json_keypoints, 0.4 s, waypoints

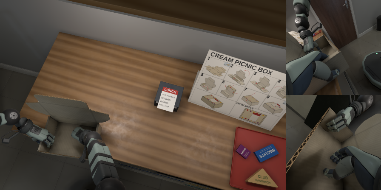R 515 20 874, -2 1 -100, 24 97 0, 32, tips 14 16 104, 17 60 105, 4 61 105, -10 63 102. L 439 164 894, -33 -11 -94, -15 99 -7, 12, tips 12 -31 102, 17 -55 105, 3 -56 105, -10 -58 101. Base. Camera 406 -318 1952, 35 11 -93, 30 -95 0
{"right": {"points": [517.1, 18.8, 994.4, 508.8, -5.4, 874.3, 521.5, 45.0, 874.5], "thumb": [13.8, 15.9, 104.0], "index": [17.3, 60.2, 104.6], "middle": [3.6, 60.7, 104.6], "ring": [-10.3, 63.3, 102.3]}, "left": {"points": [477.9, 177.3, 1006.3, 436.1, 179.2, 892.7, 440.9, 147.9, 894.8], "thumb": [12.5, -31.2, 102.4], "index": [16.7, -55.0, 104.7], "middle": [3.3, -56.1, 104.7], "ring": [-10.3, -58.5, 101.5]}, "base": [0.0, 0.0, 0.000]}

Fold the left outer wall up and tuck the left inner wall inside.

{"right": {"points": [516.1, 16.5, 981.6, 508.4, -0.2, 861.6, 517.5, 35.6, 861.7], "thumb": [12.8, 19.5, 104.1], "index": [17.3, 60.5, 104.6], "middle": [3.7, 60.7, 105.2], "ring": [-10.2, 63.4, 102.3]}, "left": {"points": [479.8, 177.3, 1008.6, 439.1, 173.2, 895.4, 442.2, 153.5, 896.8], "thumb": [17.8, -60.3, 86.8], "index": [16.6, -35.3, 98.2], "middle": [3.4, -45.2, 101.9], "ring": [-10.3, -53.5, 100.9]}, "base": [0.1, 0.0, 0.000]}
